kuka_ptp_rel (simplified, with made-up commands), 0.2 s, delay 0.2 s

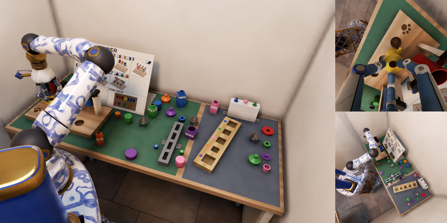R joints -120 -65 -89 108 -66 83 84, 489 -31 142, 0 0 -100, 80 -60 0, 28, tips 0 -21 147, 20 11 147, -20 11 147. Torso joints 532. Base. Camera -513 -164 838, 69 -31 -66, -37 -93 5

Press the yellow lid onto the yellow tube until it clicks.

PTP_REL {A1 -0.29, A2 -0.32, A3 -0.58, A4 -0.64, A5 -0.39, A6 -0.15, A7 -0.49}
GRIP(25.6)
